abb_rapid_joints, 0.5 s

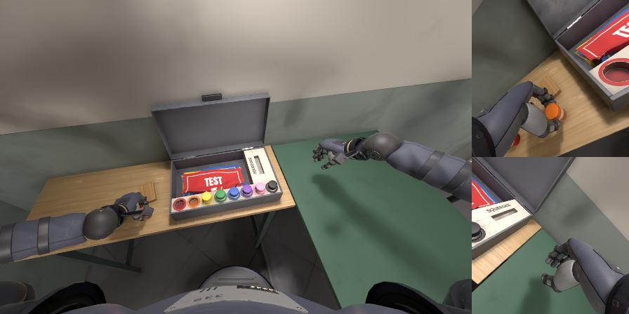R joints 55 73 -72 110 61 -43 23, 511 -318 148, 0 0 -100, 93 36 0, 20, tips 15 29 124, 21 65 125, 4 64 125, -13 65 121, -28 66 109. L joints 41 80 -92 127 3 -55 98, 365 343 42, 0 1 -100, -97 -23 0, 27, tips 15 -23 124, 24 -67 126, 7 -65 125, -10 -40 59, -21 -40 54. Torso joints 812. Base. Head 0 52. Camera 125 0 676, 62 0 -79, 0 -100 0
T_ROB_R: MoveAbsJ [54.8,73.4,-72.5,110.3,61.0,-43.0,23.2], vmax, fine, tool0;
T_ROB_R: g_MoveTo 20.2;
T_ROB_R: Set_thumb [15.3,29.2,124.2];
T_ROB_R: Set_index [21.1,64.6,125.1];
T_ROB_R: Set_middle [4.2,64.3,125.2];
T_ROB_R: Set_ring [-12.6,64.6,121.5];
T_ROB_R: Set_little [-27.8,66.3,108.9];
T_ROB_L: MoveAbsJ [41.3,80.0,-92.5,127.1,3.4,-55.3,98.5], vmax, fine, tool0;
T_ROB_L: g_MoveTo 27.3;
T_ROB_L: Set_thumb [14.8,-23.4,124.3];
T_ROB_L: Set_index [24.5,-66.6,126.0];
T_ROB_L: Set_middle [6.6,-64.8,124.9];
T_ROB_L: Set_ring [-9.6,-40.5,59.1];
T_ROB_L: Set_little [-20.9,-39.8,54.1];
Set_torso [811.6];
Set_base [0.0,0.0,0.0];
Set_head [0.0,52.0];

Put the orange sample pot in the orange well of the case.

T_ROB_R: g_MoveTo 20.6;
T_ROB_R: Set_thumb [15.2,28.9,124.2];
T_ROB_R: Set_index [21.1,64.5,125.1];
T_ROB_R: Set_middle [4.3,64.8,125.3];
T_ROB_R: Set_ring [-12.6,64.5,121.4];
T_ROB_R: Set_little [-27.7,66.4,108.9];
T_ROB_L: MoveAbsJ [44.8,84.5,-89.0,134.3,11.3,-58.6,93.0], vmax, fine, tool0;
T_ROB_L: g_MoveTo 12.5;
T_ROB_L: Set_thumb [15.8,-31.2,122.7];
T_ROB_L: Set_index [23.7,-61.4,124.9];
T_ROB_L: Set_middle [6.1,-62.5,124.1];
T_ROB_L: Set_ring [-10.5,-42.1,56.8];
T_ROB_L: Set_little [-21.0,-40.5,52.2];
Set_head [-0.2,52.0];
